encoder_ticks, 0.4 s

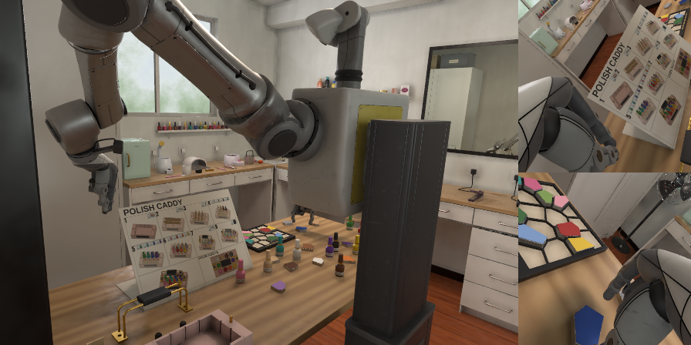R joints 30 80 -79 83 -14 10 90, 543 -501 49, 2 2 -100, 90 44 3, 41, tips 12 12 134, 16 90 136, 7 47 80, -11 44 71. L joints 32 125 -53 134 133 -22 -40, 405 452 331, 2 -2 -100, -75 66 -3, 0, tips 17 -41 133, 20 -54 135, 7 -47 74, -11 -44 65. Torso joints 844. Base. Camera -406 760 579, 69 -70 -19, -71 -71 3
2395,2955,1146,2998,1885,2158,3076,41,12,12,134,16,90,136,7,47,80,-11,44,71,2413,3469,1446,3575,3560,1793,1591,0,17,-41,133,20,-54,135,7,-47,74,-11,-44,65,844,0,0,2048

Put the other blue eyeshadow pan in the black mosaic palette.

2364,2914,1170,2959,1890,2153,3045,41,13,11,134,16,90,136,6,47,80,-11,43,70,2413,3469,1446,3574,3561,1793,1591,0,18,-45,133,19,-56,135,7,-47,74,-11,-44,65,844,0,0,2048
